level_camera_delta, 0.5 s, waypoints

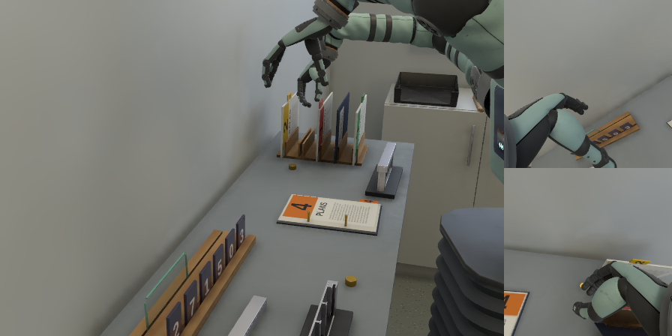R 155 378 1493, 8 78 -62, -68 50 54, 22, tips 13 22 104, 18 57 105, 3 57 105. L 80 228 1041, 0 100 0, 100 0 -3, 81, tips 13 10 103, 18 -89 104, 3 -90 105. Base. Camera 571, 0 35 94, 100 -1 0

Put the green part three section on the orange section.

R581440587546466520501t500500500i500500500m500500500 L500500500 B500500500
